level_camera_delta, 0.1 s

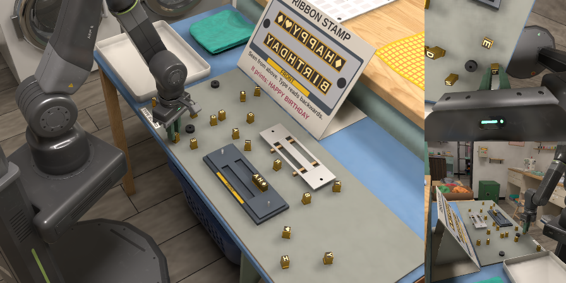R -118 1033 1023, 0 100 0, -59 0 -81, 15. Base. Camera 1072, -1 72 69, 100 1 0

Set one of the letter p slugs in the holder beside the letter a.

R501486500500500500485 B500500500
